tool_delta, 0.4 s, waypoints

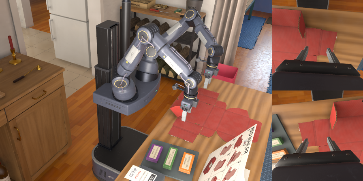R 295 891 1134, 0 100 6, 49 -5 87, 66. L 474 892 1451, -5 100 -3, 48 5 87, 64. Base. Camera 990, 2 55 83, 100 -3 0

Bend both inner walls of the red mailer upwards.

R494444537499497500504 L494556538501497500506 B500500500
